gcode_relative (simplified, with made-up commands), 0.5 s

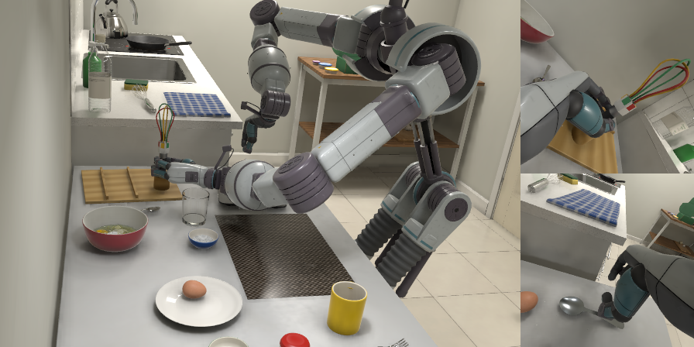R 432 -341 91, 22 -2 -97, -8 -100 1, 18, tips 24 32 133, 25 85 135, 9 54 93. L 730 -173 102, 47 -88 -8, -88 -47 0, 17, tips 22 -38 153, 31 -76 155, 6 -76 154. Base. Camera 853 1611 808, -23 -90 -37, -97 20 11

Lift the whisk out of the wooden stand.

T1 G91 G1 X0.0 Y0.0 Z0.0 A0.0 B0.0 C0.0 S18.1
T2 G91 G1 X0.0 Y0.0 Z0.0 A0.0 B0.0 C0.0 S2.3
